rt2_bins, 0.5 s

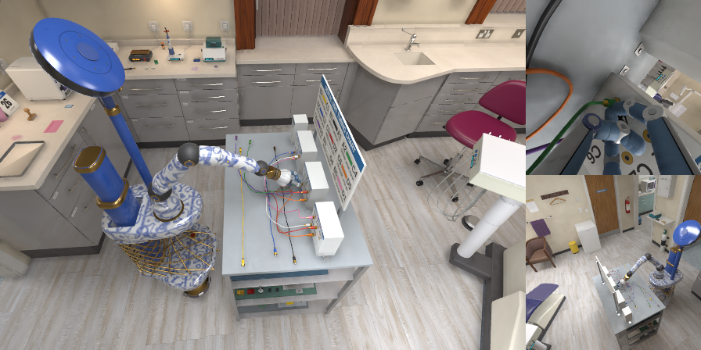R 753 21 950, 80 8 -60, 59 8 80, 10, tips 0 28 101, 5 4 142, -5 -1 140. Base. Camera 496 -793 1968, 6 65 -75, 100 -7 2

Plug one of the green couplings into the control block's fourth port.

0 127 128 128 128 128 128 210 128 128 128 149 138 141 107 137 141 128 128 128
